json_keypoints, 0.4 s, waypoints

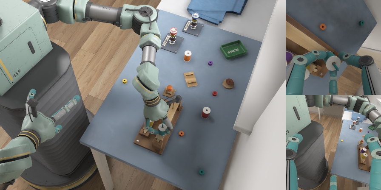R 355 -89 346, -32 84 -45, 91 14 -39, 142, tips 0 -82 147, 71 41 147, -71 41 147. L 619 139 108, 38 -7 -92, 91 -16 39, 34, tips 0 22 146, 23 -13 146, -22 -13 146. Camera 844 -334 1184, -29 44 -85, 83 56 0
{"right": {"points": [393.1, -189.4, 399.5, 281.1, -100.2, 377.4, 428.9, -77.6, 314.7], "thumb": [0.0, -81.8, 146.7], "index": [70.7, 40.8, 146.7], "middle": [-70.7, 40.8, 146.7]}, "left": {"points": [573.2, 147.4, 218.2, 643.6, 135.1, 118.2, 595.0, 143.5, 97.3], "thumb": [0.0, 22.1, 146.2], "index": [22.9, -13.2, 146.3], "middle": [-22.3, -13.3, 146.3]}}

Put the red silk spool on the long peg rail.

{"right": {"points": [393.0, -189.2, 399.7, 281.0, -100.1, 377.4, 428.9, -77.4, 314.9]}, "left": {"points": [584.1, 169.7, 292.2, 666.4, 155.3, 197.3, 594.2, 167.8, 166.2], "thumb": [0.0, 37.1, 146.2], "index": [32.5, -19.0, 146.3], "middle": [-33.3, -19.3, 146.3]}}
